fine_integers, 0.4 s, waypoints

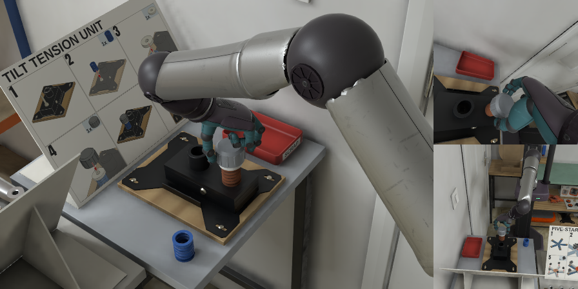R 603 -144 131, 0 0 -100, -37 -93 0, 60, tips 15 9 125, 24 84 126, 6 85 125, -10 41 66, -21 39 59. Camera 52 450 819, 54 -55 -64, -74 -67 -6
60305,-14393,13141,30802,-5991,-1,6016,1526,926,12450,2394,8409,12560,649,8473,12542,-953,4059,6635,-2116,3926,5915

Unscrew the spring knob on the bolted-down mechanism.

60438,-14546,13141,30881,-5968,46,5872,1526,1131,12451,2393,8201,12560,648,8221,12541,-955,4064,6652,-2095,3920,5907
